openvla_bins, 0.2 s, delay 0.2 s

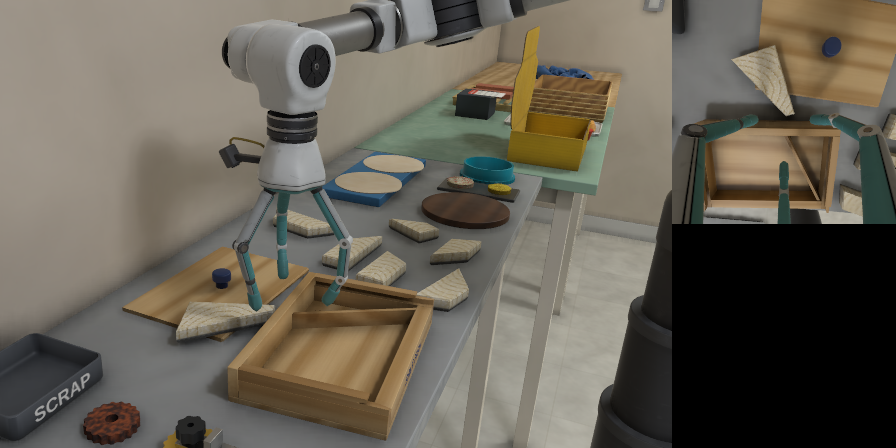R -61 85 850, -4 93 38, 73 -23 64, 90, tips 0 -51 200, 45 26 199, -44 26 200. Base. Camera 463, 4 -93 -37

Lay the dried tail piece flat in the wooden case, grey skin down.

111 135 129 129 118 124 133 128 128 128 128 128 128 128 128 128 128 128 128
